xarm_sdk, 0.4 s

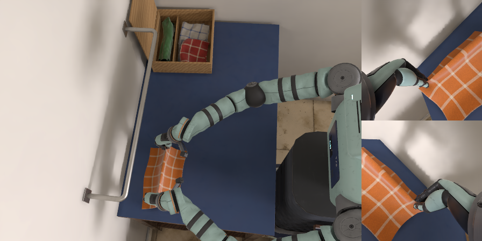R 684 -48 82, 0 3 -100, 100 -1 0, 0, tips 13 31 105, 19 42 106, 4 42 105. L 690 165 85, 1 -4 -100, -100 1 -1, 0, tips 11 -34 106, 16 -45 106, 3 -43 106. Base. Camera 453 345 1364, 13 -37 -92, -99 -12 -9
right.set_servo_cartesian([683.8, -47.8, 82.2, 180.0, -1.7, 89.4])
right.set_gripper_position(0)
right.move_thumb(13.1, 31.4, 105.1)
right.move_index(18.6, 42.1, 105.5)
right.move_middle(3.7, 41.9, 104.9)
left.set_servo_cartesian([689.5, 165.4, 84.8, -179.7, -2.0, -90.7])
left.set_gripper_position(0)
left.move_thumb(11.5, -34.3, 105.6)
left.move_index(16.1, -45.1, 106.2)
left.move_middle(2.9, -43.5, 105.7)
base.move(0.0, 0.0, 0.0)

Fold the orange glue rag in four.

right.set_servo_cartesian([669.5, -51.3, 111.7, 180.1, -1.7, 89.8])
right.move_thumb(13.8, 47.7, 99.0)
right.move_index(16.8, 32.1, 101.4)
right.move_middle(3.6, 38.6, 103.2)
left.set_servo_cartesian([672.4, 161.6, 114.2, -180.3, -2.1, -90.1])
left.move_thumb(14.8, -56.1, 98.8)
left.move_index(16.2, -31.0, 101.3)
left.move_middle(3.5, -37.9, 102.8)
base.move(0.0, 0.2, 0.0)
